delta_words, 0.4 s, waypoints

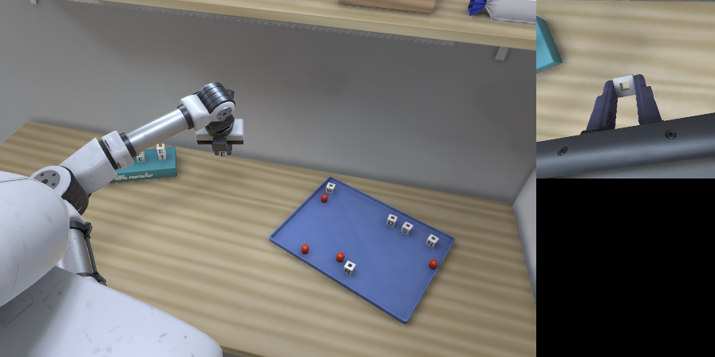R -106 708 869, -2 92 40, 100 0 3, 21. Base. Camera 867, 1 68 73, 100 -2 0

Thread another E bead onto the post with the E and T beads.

R left 93 up 15 away 51 ccw 4 close 21 B500500500
